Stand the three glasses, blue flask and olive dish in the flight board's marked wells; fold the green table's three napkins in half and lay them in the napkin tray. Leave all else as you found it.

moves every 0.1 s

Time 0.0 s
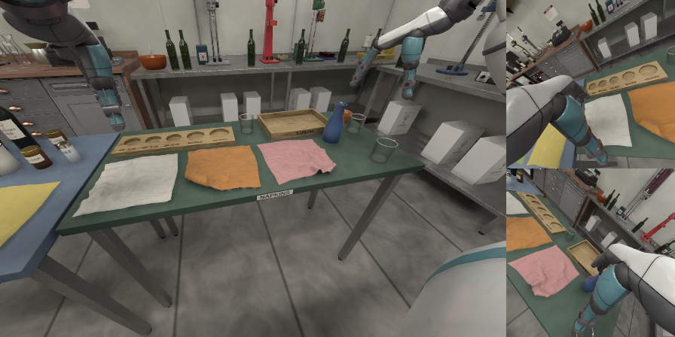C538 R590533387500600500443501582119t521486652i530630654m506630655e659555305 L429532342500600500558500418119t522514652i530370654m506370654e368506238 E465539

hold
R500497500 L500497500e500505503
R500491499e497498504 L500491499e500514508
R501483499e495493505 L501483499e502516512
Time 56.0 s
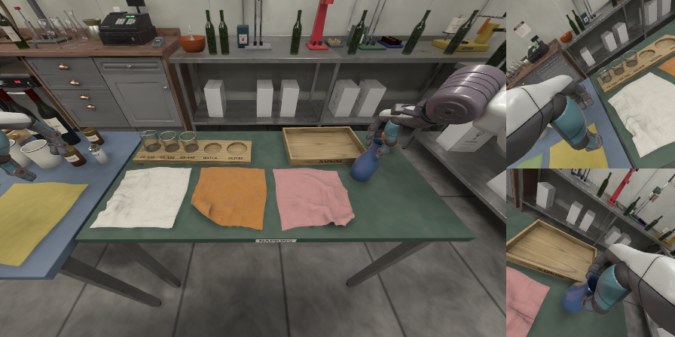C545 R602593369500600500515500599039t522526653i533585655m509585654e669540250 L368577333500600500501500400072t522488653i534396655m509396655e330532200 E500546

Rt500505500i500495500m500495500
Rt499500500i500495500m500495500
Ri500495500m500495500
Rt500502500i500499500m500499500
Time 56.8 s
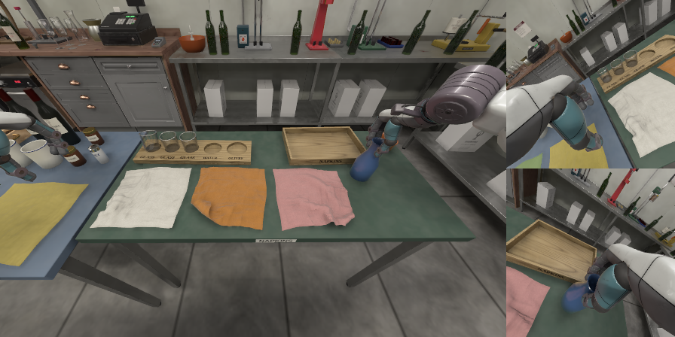C545 R602593369500600500515500599028t522531653i533580654m509580654e669540250 L368577333500600500501500400072t522488653i534396655m509396655e330532200 E500546

Rt501521495i499489497m499489496
hold
R500498500t501514497i499492498m500493498
R500490500
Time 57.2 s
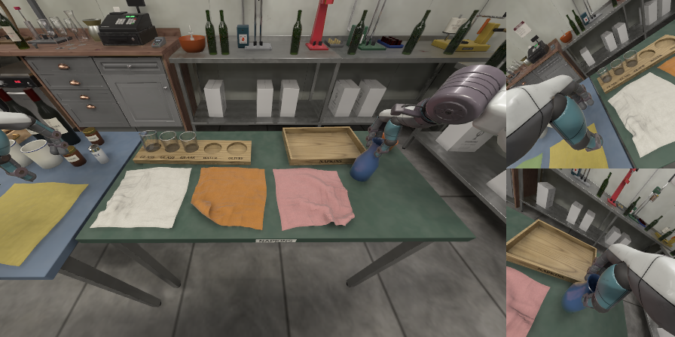C545 R602593369500600500515500599028t522531653i534579654m508579654e669540250 L368577333500600500501500400072t522488653i534396655m509396655e330532200 E500546

R498479500
R489467502500499500500t501516496m500492497
R477461505t501517496i498491498e493491521
R461472510500497500500t502519495i498490497m500491496e488493533
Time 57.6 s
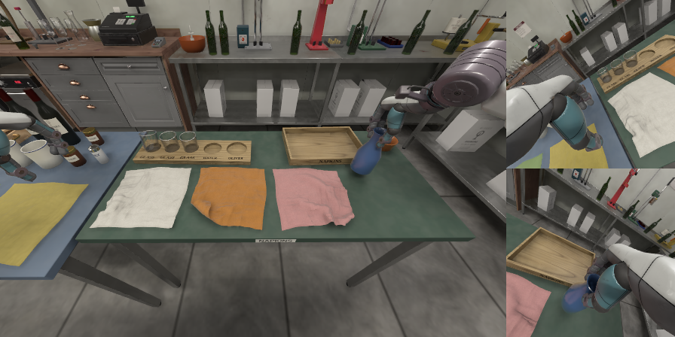C545 R599584369500600500515500599028t522531653i534579655m509580654e668538254 L368576333500600500501500400072t522488653i534396655m509396655e330532200 E500546

R450486513500496499500t502521495i498489497m500490496e483496542
R444499514499496499500e480502546
R443499514500497500500e478499545
R444500513500497500500
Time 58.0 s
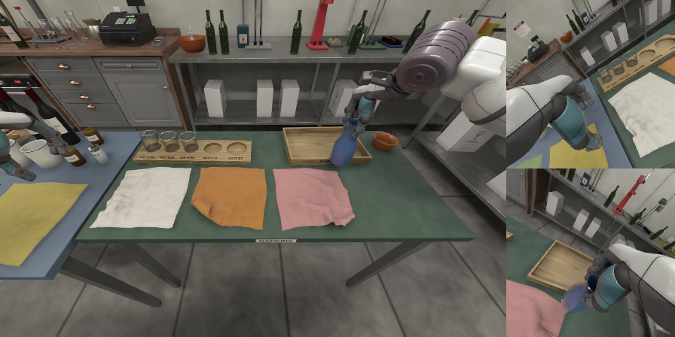C545 R576579375501600500510500600027t522531653i534579655m509580654e660537271 L368577333500600500501500400072t522488653i534396655m509396655e330532199 E500546

R444498513500496500500
R443499513500496500500
R443499514501496501500e470500541
R443500514501497501500e468498540
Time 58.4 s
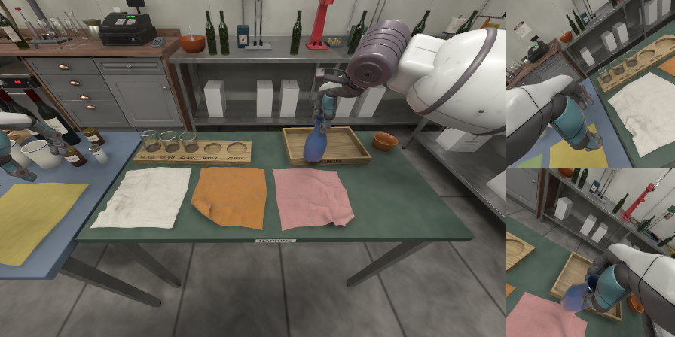C545 R553578380500600500504500600027t522531653i534579655m509580654e648538290 L368577333500600500501500400072t522488653i534396655m509396655e330532200 E500546

R444499513500497500500e466498539
R444499512500496500500e463499538
R444499513500496500500e460499537
R444500513500496500500e459500535
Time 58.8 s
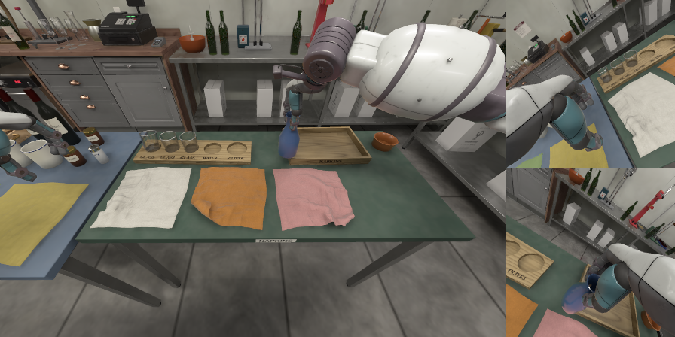C545 R530578386500600499499501600027t522531653i534579655m509580654e633537305 L368577333500600500501500400072t522488653i534396655m509396655e330532200 E500546

R443499514501496500500e457500533
R444498514501497500500e457499530
R444499513501497501500e456498528
R444500513500496501500e454499526
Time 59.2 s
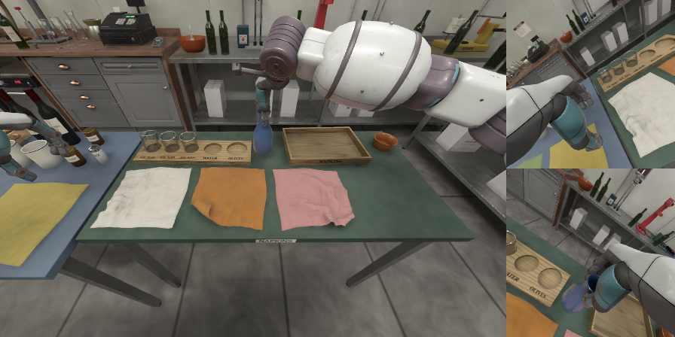C545 R507578391500600500495500600027t522531653i534579655m509580654e614537318 L368577333500600500501500400072t522488653i534396655m509396655e330532200 E500546

R444499513501496500500e453499524
R444497513501496500500e451498522
R444500513501497500500e450499520
R444499514501497501500e451498517
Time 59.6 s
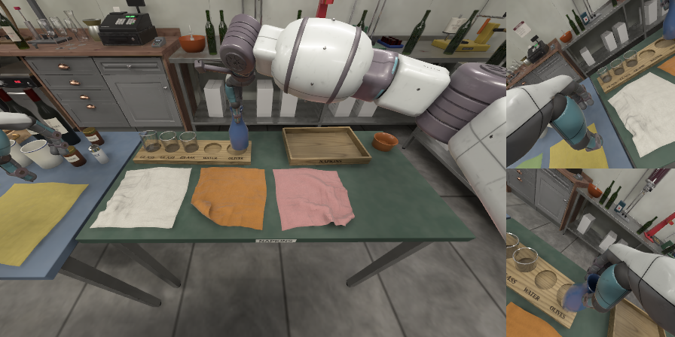C545 R484578396501600499489501599027t522531653i534579655m509580654e594536328 L368577333500600500501500400072t522488653i534396655m509396655e330532200 E500546

R444500513501496501500e449499515
R447502512501496500500e451500512
R453507511501497500500e455503509
R469515508e471507505
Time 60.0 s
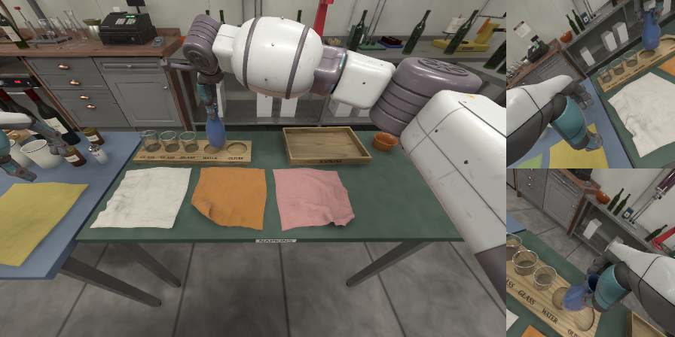C545 R462580401501600499484501599027t522531653i534579655m509580654e574536333 L368577333500600500501500400072t522488653i534396655m509396655e330532200 E500546

R485517504e487508502
R497513501t503521494
hold
hold
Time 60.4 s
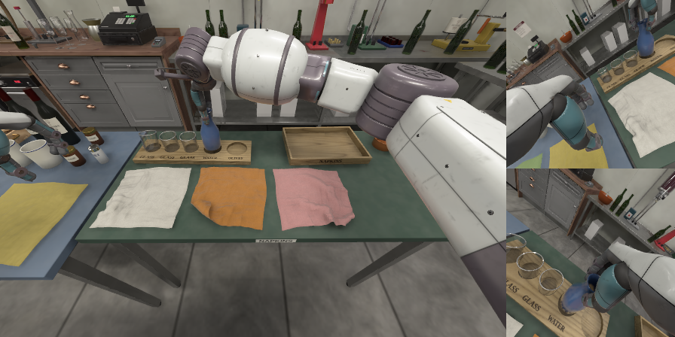C545 R457584402500600500484500599027t522532653i534579655m509580654e570538333 L368576333500600500501500400072t522488653i534396655m509396655e330532199 E500546

hold
R500500500
R500502499
R501504498
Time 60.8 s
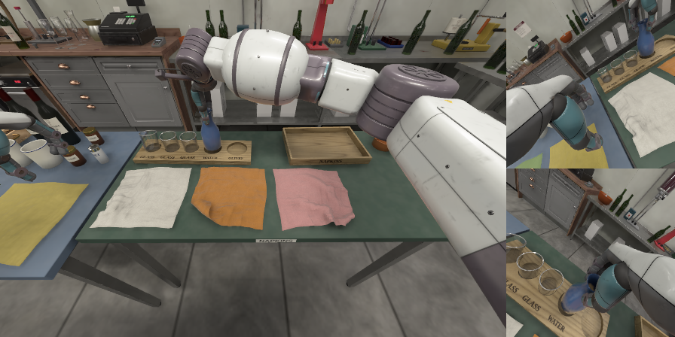C545 R458585402500600500484500599027t522532653i534579655m509580654e570539333 L368577333500600500501500400072t522488653i534396655m509396655e330532199 E500546

R501505497
R500504497
R499505498
R499505499
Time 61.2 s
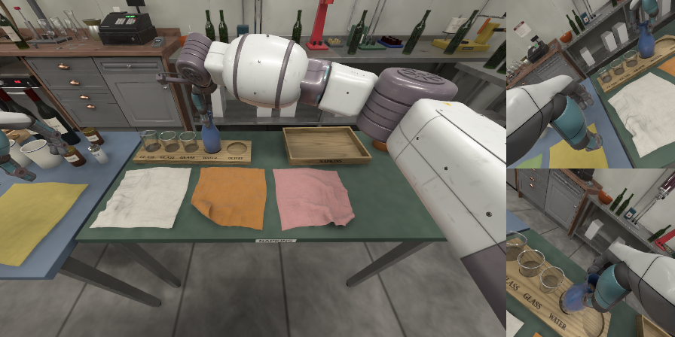C545 R458587401500600500484500599027t522532653i534579655m509580654e570540333 L368576333500600500501500400072t522488653i534396655m509396655e330532199 E500546

R500506499
R500505500
R500505500
R500505500
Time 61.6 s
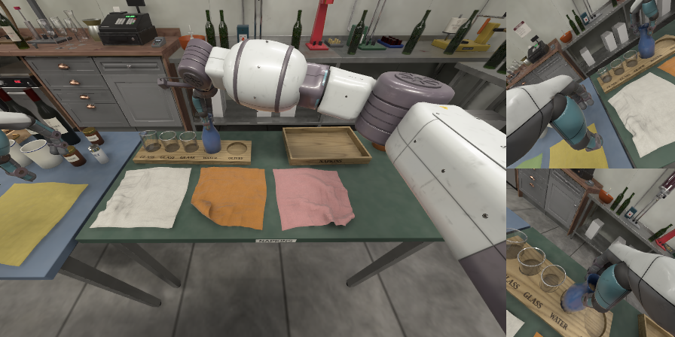C545 R458590401500600500484500599027t522532653i534579655m509580654e570542333 L368576333500600500501500400072t522488653i534396655m509396655e330532199 E500546

R500505500
R500505500
R500506500
R500499500
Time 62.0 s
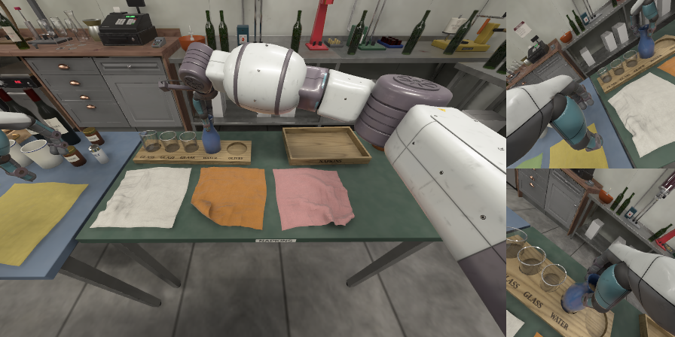C545 R458591402500600501484499599027t522532653i534579655m509579654e570543333 L368576333500600500501500400072t522488653i534396655m509396655e330532200 E500546

hold
hold
hold
hold
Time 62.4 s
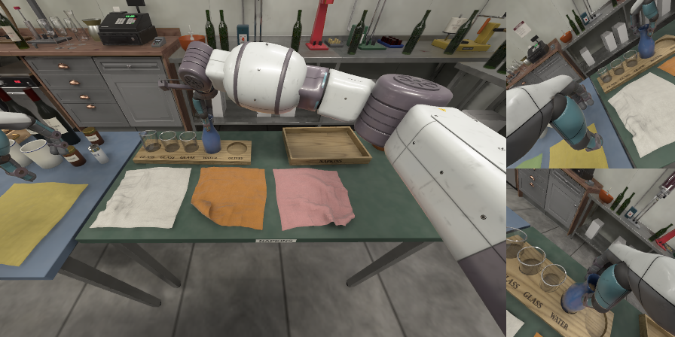C545 R458591401500600500484500599027t522532653i534579655m509579654e571542333 L368577333500600500501500400072t522488653i534396655m509396655e330532199 E500546

hold
R500501500t501516496i499491497m499493497
Rt500505499i499497499m500497499
Rt500499500i500501500m500501500
R500500500
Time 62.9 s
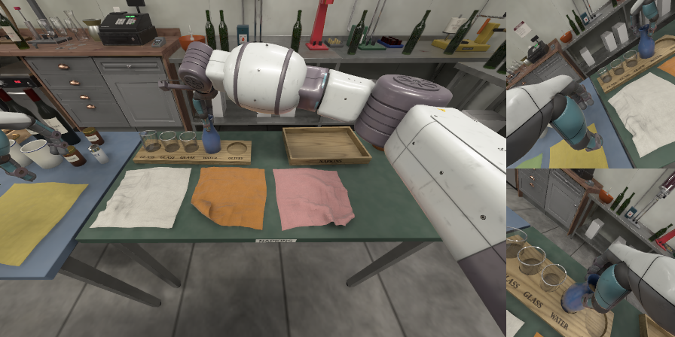C545 R458591401500600500484500599030t522530653i534580655m509580654e570543333 L368576333500600500501500400072t522488653i534396655m509396655e330532200 E500546

Ri500501500m500501500
Rt501500500i500501500m500501500
Rt500498500i500503500m500503500
Rt500494500i500509500m500509500
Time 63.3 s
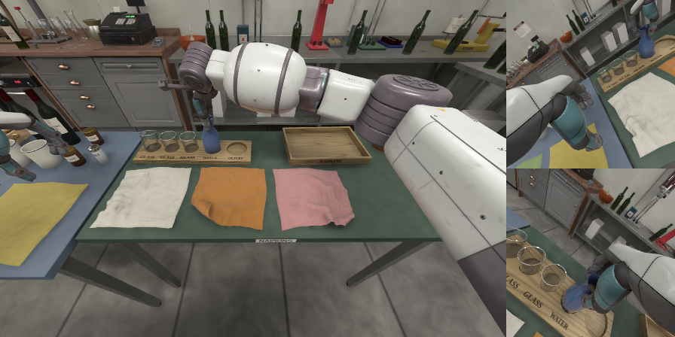C545 R458591401500600500484500599033t522529653i534582655m509582654e570543333 L368576333500600500501500400072t522488653i534396655m509396655e330532200 E500546

Rt499490500i500512500m500512500
Rt499493500
Rt500497500
Rt500501500
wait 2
